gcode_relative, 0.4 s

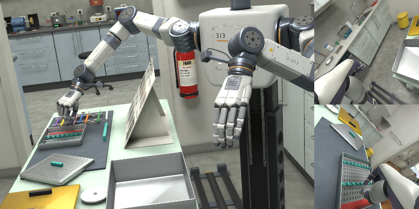R 269 -711 69, 15 -13 -98, 99 3 15, 5, tips 15 33 124, 16 60 125, 7 44 74, -10 40 66, -22 39 60. L 614 165 249, 0 0 -100, -100 0 0, 96, tips 15 12 123, 21 -106 124, 4 -106 125, -13 -107 122, -28 -104 102. Base. Camera 1487 538 631, -80 -52 -30, -51 85 -11

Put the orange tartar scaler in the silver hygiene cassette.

T1 G91 G1 X-47.7 Y-14.2 Z0.1 A2.8 B1.7 C-15.8 S4.4
